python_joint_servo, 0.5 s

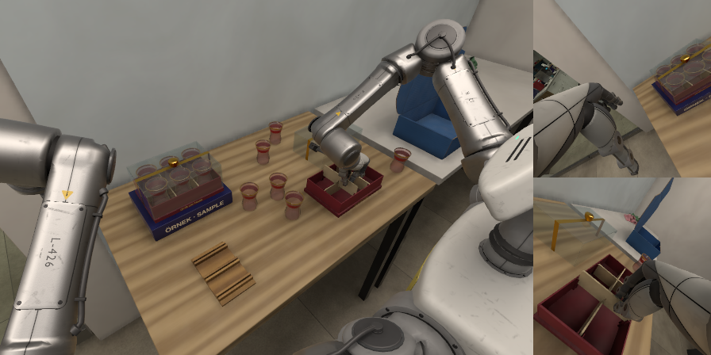R joints 120 51 -116 120 -81 94 -15, 453 -216 80, 2 -8 -100, 8 -99 8, 0, tips 17 43 134, 25 58 135, 7 56 135, -11 46 60. L joints 61 85 -26 106 82 -88 35, 622 461 275, 0 0 -100, -100 0 0, 104, tips 9 10 133, 25 -112 135, 6 -113 135, -11 -113 131. Torso joints 597. Base. Camera 99 445 700, 56 -50 -66, -66 -75 2
right.servo_j([2.089, 0.888, -2.018, 2.089, -1.410, 1.647, -0.268])
right.gripper.move(0.000)
right.move_thumb(0.017, 0.043, 0.134)
right.move_index(0.025, 0.058, 0.135)
right.move_middle(0.007, 0.056, 0.135)
right.move_ring(-0.011, 0.046, 0.060)
left.servo_j([1.063, 1.487, -0.461, 1.843, 1.436, -1.531, 0.609])
left.gripper.move(0.104)
left.move_thumb(0.009, 0.010, 0.133)
left.move_index(0.025, -0.112, 0.135)
left.move_middle(0.006, -0.113, 0.135)
left.move_ring(-0.011, -0.113, 0.131)
torso.move(0.597)
base.move(0.000, 0.000, 0.000)

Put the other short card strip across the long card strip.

right.servo_j([2.041, 0.858, -2.029, 2.089, -1.445, 1.620, -0.228])
right.gripper.move(0.001)
right.move_thumb(0.017, 0.041, 0.134)
right.move_index(0.025, 0.059, 0.135)
right.move_middle(0.007, 0.057, 0.135)
right.move_ring(-0.011, 0.046, 0.061)
left.servo_j([1.062, 1.488, -0.460, 1.844, 1.437, -1.530, 0.609])
